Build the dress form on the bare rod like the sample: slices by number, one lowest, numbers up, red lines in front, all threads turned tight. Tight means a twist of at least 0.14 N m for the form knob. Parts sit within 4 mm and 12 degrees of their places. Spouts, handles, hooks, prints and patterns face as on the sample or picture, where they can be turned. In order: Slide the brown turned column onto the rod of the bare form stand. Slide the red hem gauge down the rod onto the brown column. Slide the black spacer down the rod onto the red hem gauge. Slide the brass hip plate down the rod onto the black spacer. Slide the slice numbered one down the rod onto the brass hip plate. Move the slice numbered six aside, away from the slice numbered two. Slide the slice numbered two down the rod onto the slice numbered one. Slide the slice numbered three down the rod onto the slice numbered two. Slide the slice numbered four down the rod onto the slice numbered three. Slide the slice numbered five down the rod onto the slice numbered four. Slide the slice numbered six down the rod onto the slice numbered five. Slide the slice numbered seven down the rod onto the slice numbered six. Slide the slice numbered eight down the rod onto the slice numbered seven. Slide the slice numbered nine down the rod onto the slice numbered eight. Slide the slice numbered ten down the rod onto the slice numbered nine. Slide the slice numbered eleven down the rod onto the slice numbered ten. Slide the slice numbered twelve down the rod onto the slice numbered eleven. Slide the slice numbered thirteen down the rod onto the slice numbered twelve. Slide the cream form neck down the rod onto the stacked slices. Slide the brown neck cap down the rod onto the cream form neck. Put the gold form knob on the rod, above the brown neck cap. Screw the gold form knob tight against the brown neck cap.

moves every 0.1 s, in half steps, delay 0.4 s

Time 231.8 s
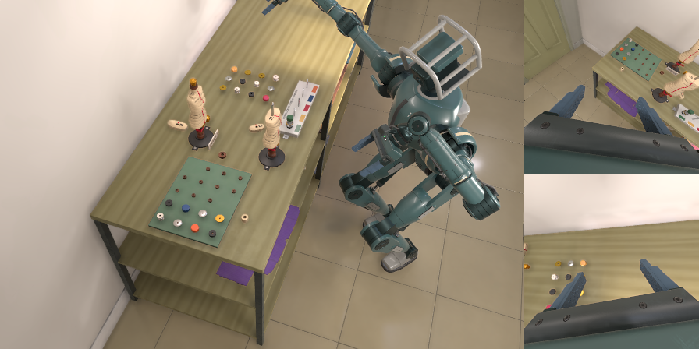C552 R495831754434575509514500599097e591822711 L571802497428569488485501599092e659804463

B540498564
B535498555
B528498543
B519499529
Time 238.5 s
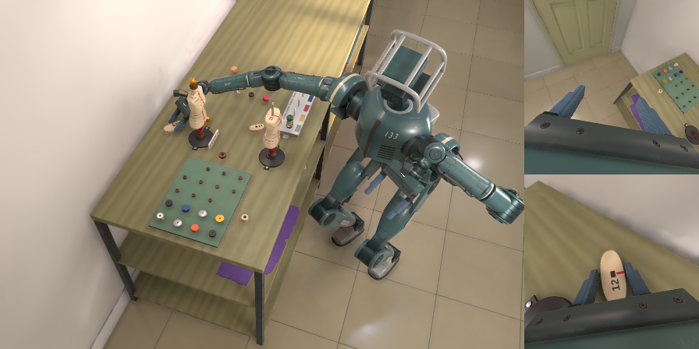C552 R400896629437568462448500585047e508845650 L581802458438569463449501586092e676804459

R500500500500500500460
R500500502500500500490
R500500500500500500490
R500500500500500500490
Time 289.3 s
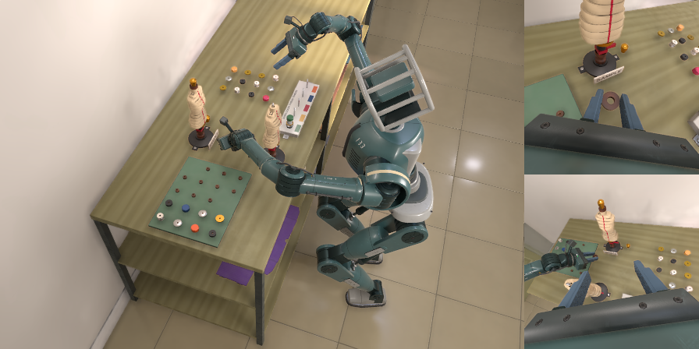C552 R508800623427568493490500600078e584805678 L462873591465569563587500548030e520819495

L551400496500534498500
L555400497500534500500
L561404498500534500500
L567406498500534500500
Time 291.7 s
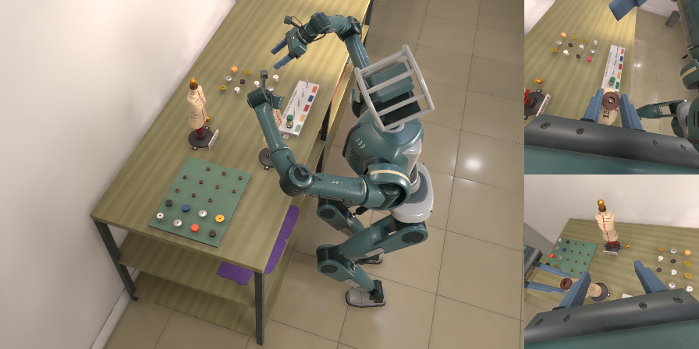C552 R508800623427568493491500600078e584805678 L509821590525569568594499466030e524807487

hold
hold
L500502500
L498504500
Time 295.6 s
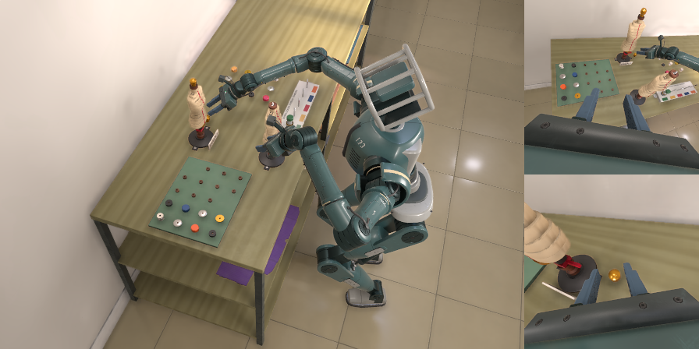C552 R439883641419557485482500598043e555835668 L498805520446569548566500575044e560800434

L498492437498462500500
L497494443498464500500
L499496464500478500500
L500498486
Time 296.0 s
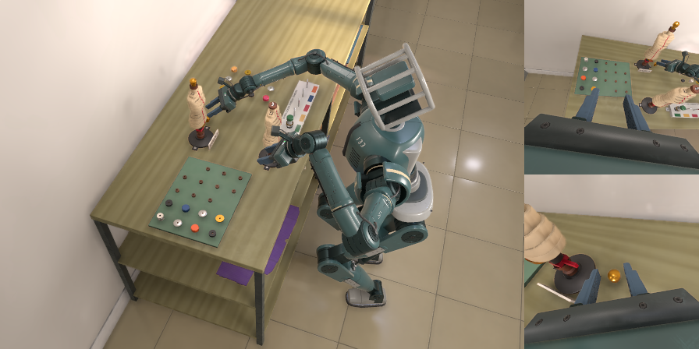C552 R438885641419557485481500598043e554837667 L498803506435569532544500590044e566801430

hold
hold
hold
hold
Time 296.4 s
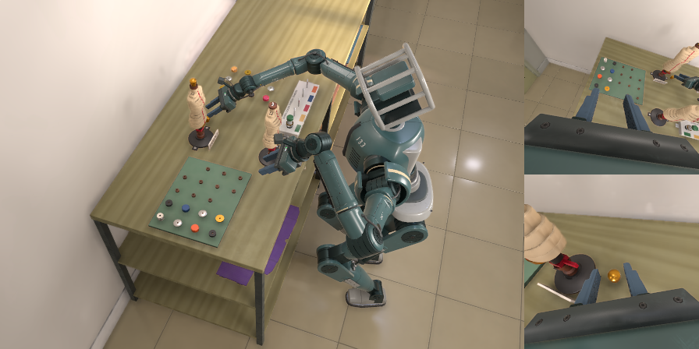C552 R438885641419557485482500598043e554837667 L498802496430569518525500597044e568802429

R492518499
R486536498
R484542496
R488534498
R494526497
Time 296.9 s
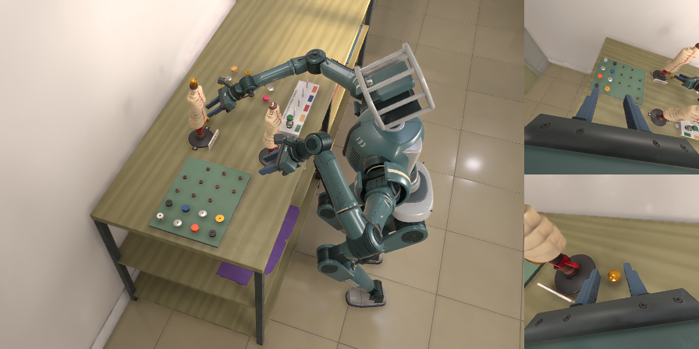C552 R438885641419557485482500598043e554837667 L498802496430569518525500597044e568802429

R498520500
R500512500
hold
hold
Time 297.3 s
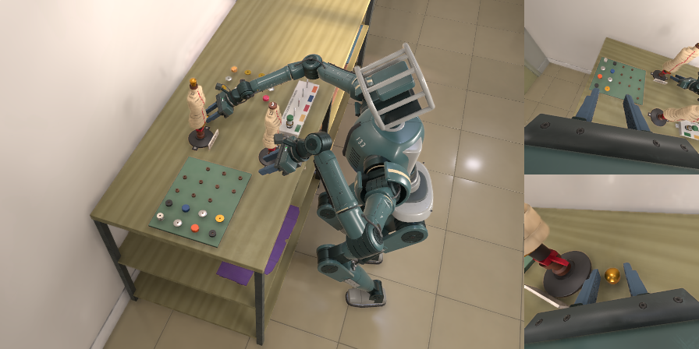C552 R435893640419557485482500598043e551841663 L498802496430569518525501597044e568802429

hold
R500500500500500500460
R500500500500500500460
R500500500500500500463
hold
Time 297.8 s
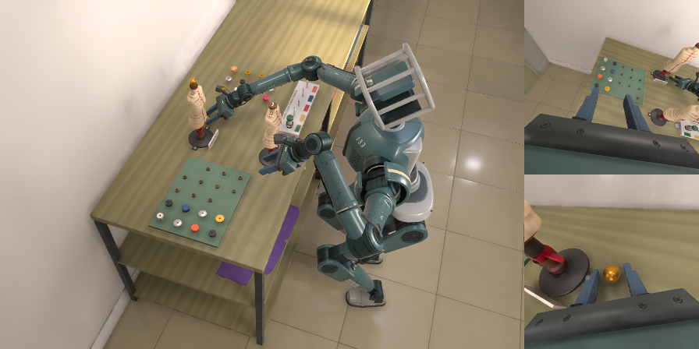C552 R435895640419557485482500598043e550842662 L498802496430569518525501597044e568802429

hold
hold
hold
hold
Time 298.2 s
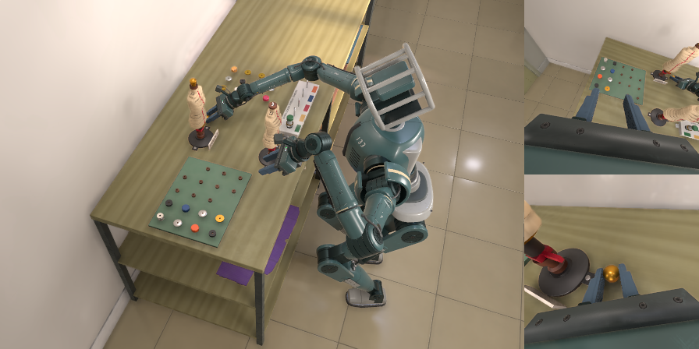C552 R435895640419557485482500598026e550842662 L498802496430569518525501597044e568802429

R500472500
R502444498500498500500
R518424488500488500500
R538422473500478500500
R555426461500470500500
R567434450498468500500
R574438445498468500500
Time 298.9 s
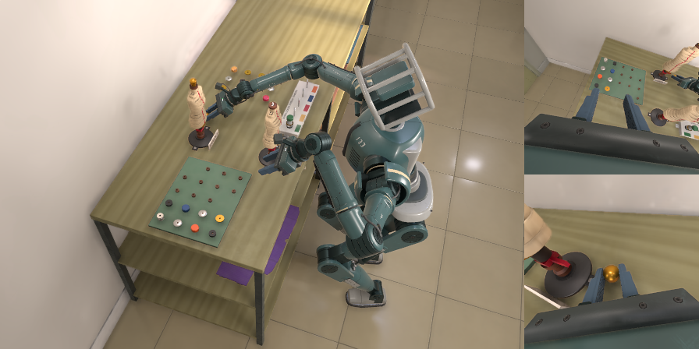C552 R435889640419557484481500598026e551840664 L498802496430569518525501597044e568802429

R574440441500466500500
R572442439500466500500e535480523 Le500500500
R572444439500466498500
R572444439500468498500
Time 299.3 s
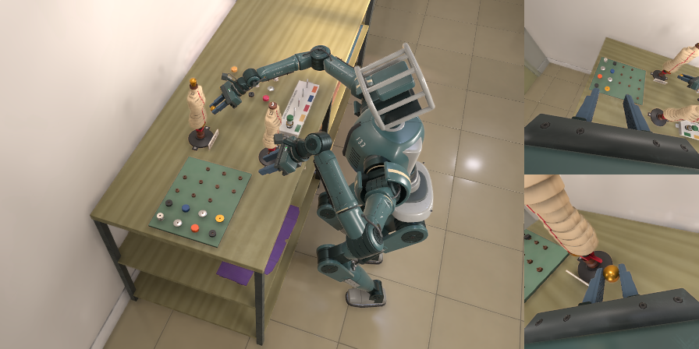C552 R446874633423557470463500593026e560834671 L498802496430569518525500597044e568802429

R572446441498468500500
R563454450498472500500
R554460458500478500500
R532474474500486500500
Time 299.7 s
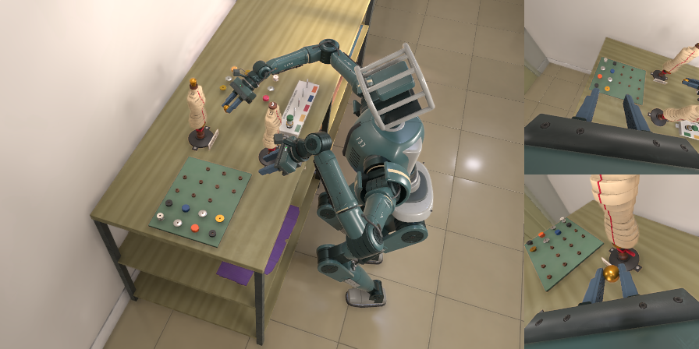C552 R461861620433557453442500582026e568831677 L498802496430569518525500597044e568802429

hold
hold
R500502500
hold
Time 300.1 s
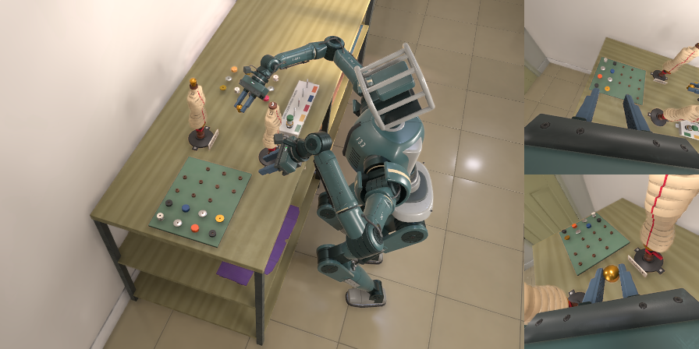C552 R475851610443557440427500569026e572829679 L498802496430569518525500597044e568802429

R500492500e500490500 L500492500e500492500
R500480500e500478500 L500480500e500480500
R500464500e500464500 L502466500e500466500
R500454500e500456500 L502454500e500456502
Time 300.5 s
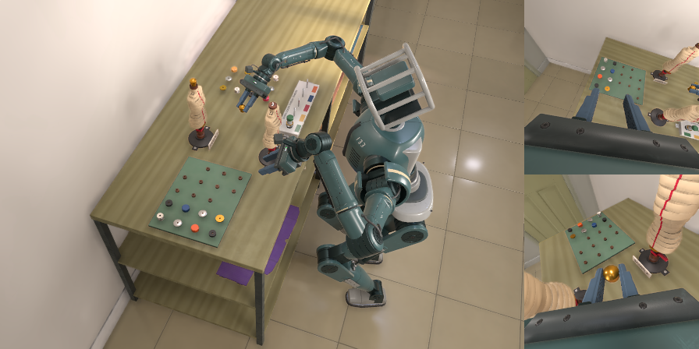C552 R476850609445557439426500567026e572829679 L498802496430569518525501597044e568802429

R500448500e500454500 L500448500e498452504
R500450500e500456500 L500450500e498454502
R500452500e500456500 L500454500e500454502
R500460500e500458500 L500460500e500458500
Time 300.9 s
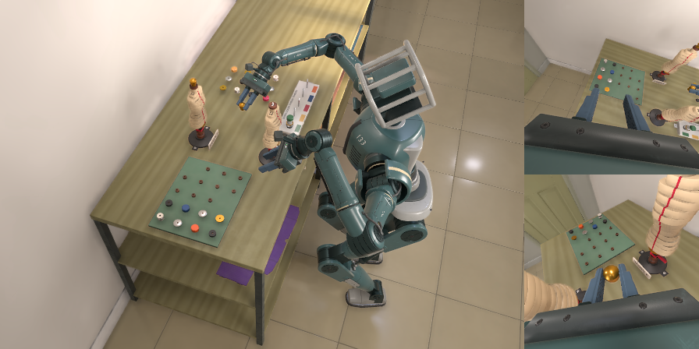C552 R476846609445557439426500567026e572825679 L498798496430569518525500597044e568798429

R500458500e500458500 L500458500e500458500
R500458500e500458500 L498458500e500458500
R500456500e500458500 L500458500e500458500
R500458500e500458500 L500458500e500458500
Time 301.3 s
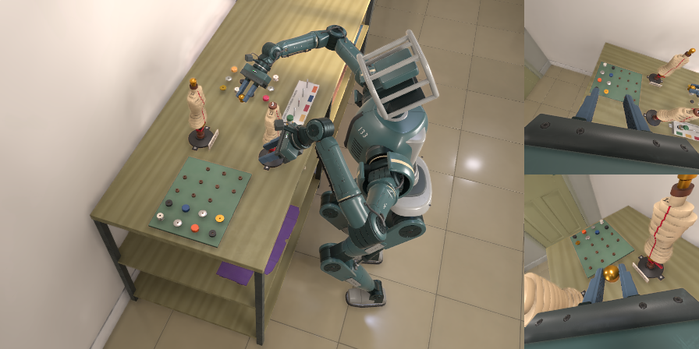C552 R476835609445557439426500567026e572815679 L498787496430569518525501597044e568787429

R500460500e500458500 L500460500e500458500
R500460500e500458500 L500460500e500458500
R500466500e502460500 L500466500e500462498
R500478500e502470500 L500478500e502472496
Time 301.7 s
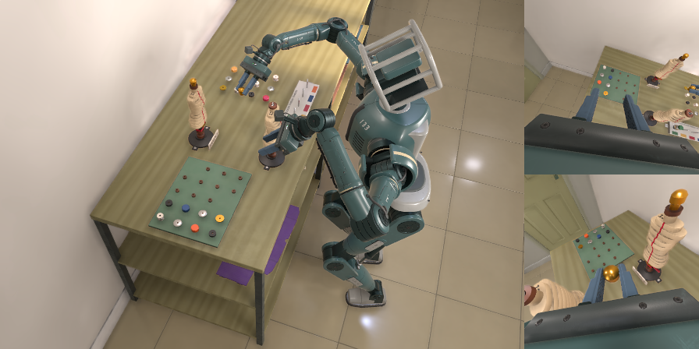C552 R476826609445557439426500567026e572806679 L498778496430569518525500597044e568778429

hold
hold
hold
hold
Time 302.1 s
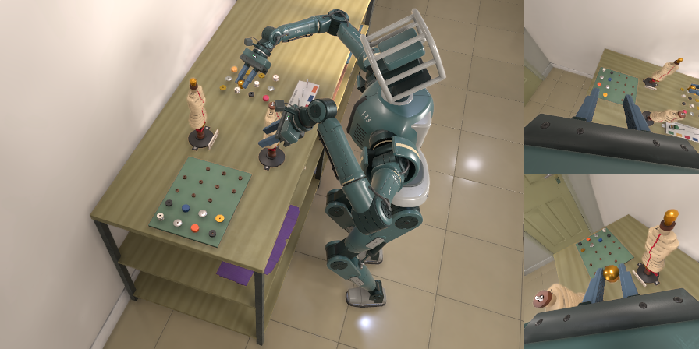C552 R476818609445557439426500567026e572797679 L498770496430569518525501597044e568770429

hold
R525486481500492500500
R549474460500482500500
R567462448500476500500
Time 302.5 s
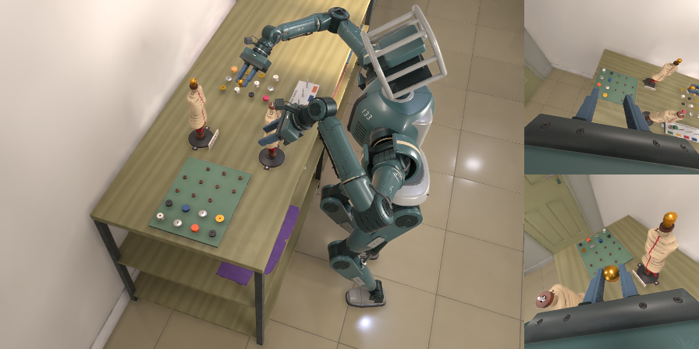C552 R476817609445557439426500567026e572795679 L498769496430569518525500597044e568768429

R572458445500472500500
R572458443500472500500
R572464443500472500500
R567478446500474500500
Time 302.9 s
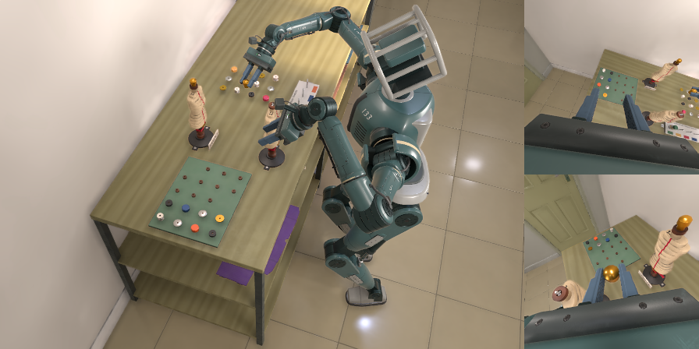C552 R483813603450557435420500561026e573795679 L498769496430569518525501597044e568768429

R560498453498478498500
R540520467498484498500
R522532483500490500500e502504500
R509532493
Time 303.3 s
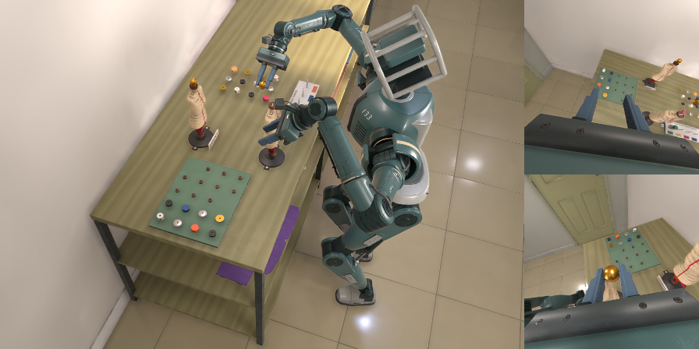C552 R499805592464557426410499544026e574793680 L498769496430569518525500597044e568768429

R502524498500498500500
R500514500
hold
hold
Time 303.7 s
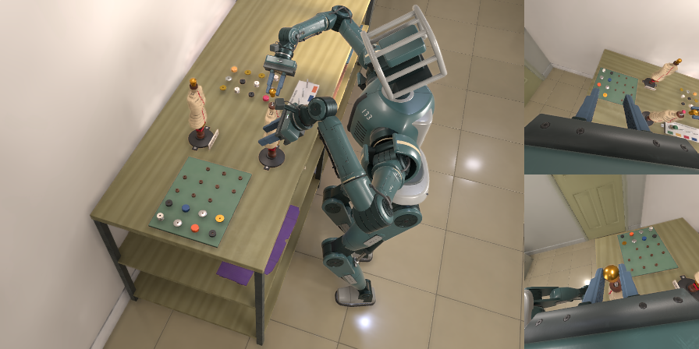C552 R507810586472557423406500534026e574794680 L498769496430569518525501597044e568768429

hold
R500512502
R500524502
R500526500
R500518500
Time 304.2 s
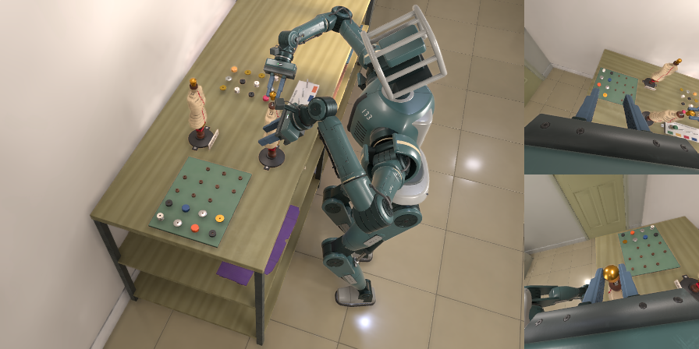C552 R507812585473557423406500533026e575795680 L498769496430569518525501597044e568768429

R500512500
R500510500
R500508500
R500506500
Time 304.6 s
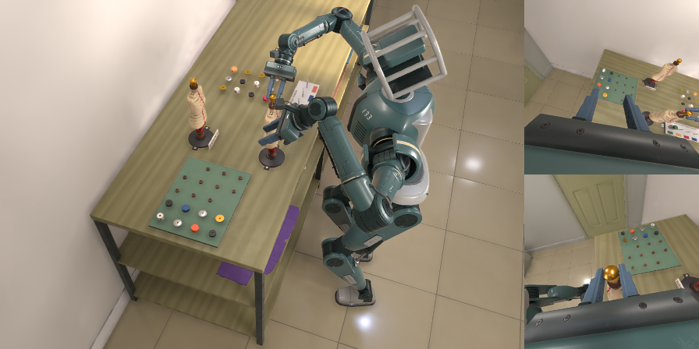C552 R507816586473557423406500533026e575796680 L498769496430569518525501597044e568768429

R500502500
hold
hold
R500502500500500500510
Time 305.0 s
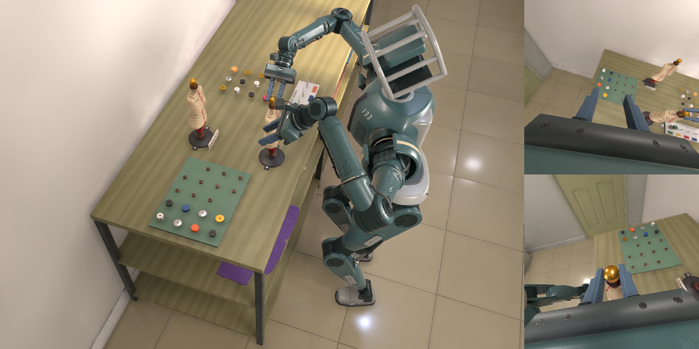C552 R507819586473557423406500533026e575797680 L498769496430569518525501597044e568768429

hold
hold
hold
R500500500508500497500
R500500502521500493500
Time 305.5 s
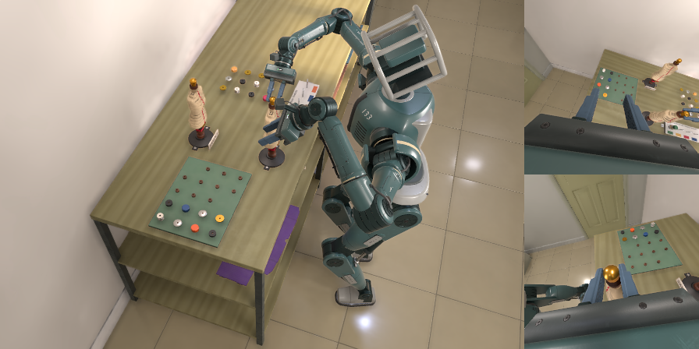C552 R507819586472557423406500533031e575797680 L498769496430569518525501597044e568768429

R500500502532500488500
R500500502534500486500
R500500502534500488500
R501502504536500488500
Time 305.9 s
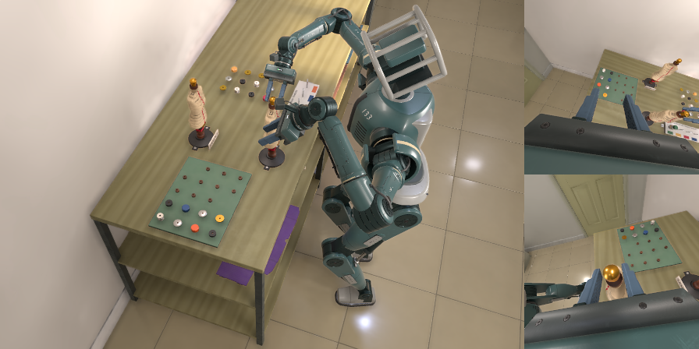C552 R507819586473561425406500533036e575797680 L498769496430569518525501597044e568768429

R502502502536500486500e458456466
R500500502536500486500
R500500502534500488500
R502502502534500488500
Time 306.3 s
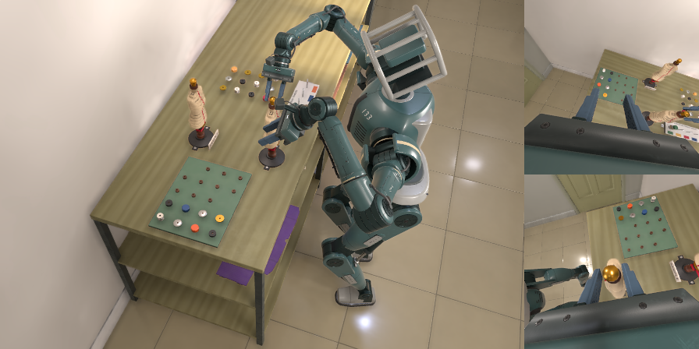C552 R507819586480579442406500533036e567790675 L498769496430569518525501597044e568768429

R501500504536500488500
R502500502536500488500
R502500502534500488500
R500502502534500486500
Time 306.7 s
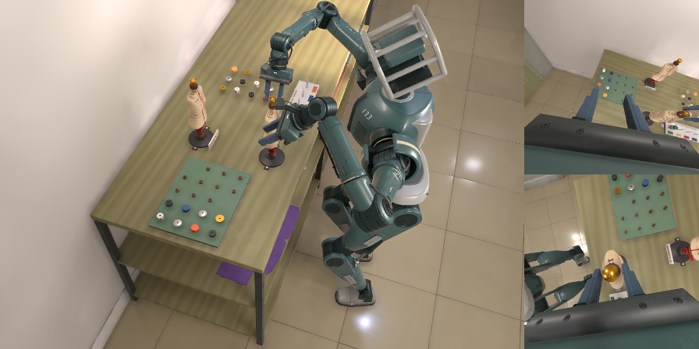C552 R507820587488593465406500533036e558782668 L498769496430569518525501597044e568768429

R500500502528500489500
hold
hold
hold
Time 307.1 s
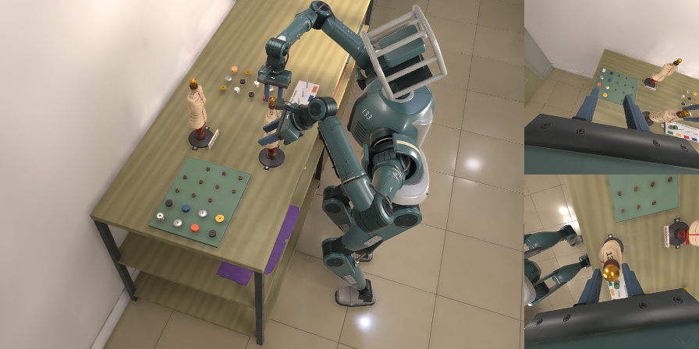C552 R507820587496599490406500533036e550775658 L498769496430569518525501597044e568768429

R500500500500500500500
hold
hold
R500500500500494500500
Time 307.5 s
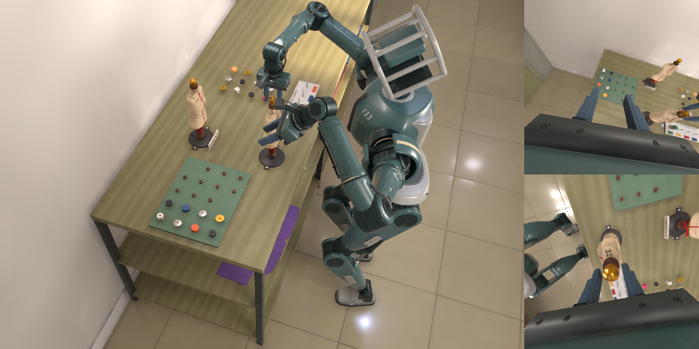C552 R507820587499600499406500533036e547772652 L498769496430569518525501597044e568768429

R500502500500460500500
R500502498500422500500e498508502
R500502500500404500500
R500502500500400500500
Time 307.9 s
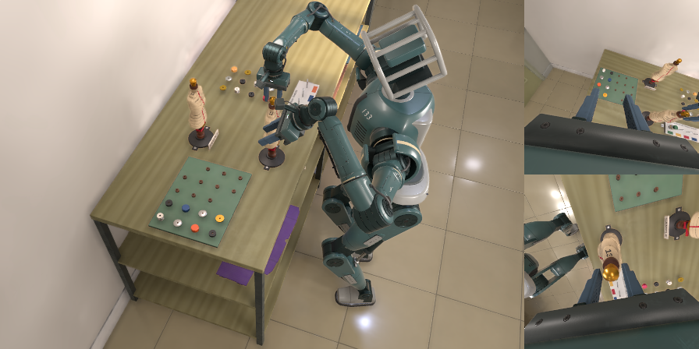C552 R507820587499600500406500533036e546772652 L498769496430569518525501597044e568768429

R500502500500400500500
R500500500500400500500
R500500500500402498500e496508499
R500500500500402500500
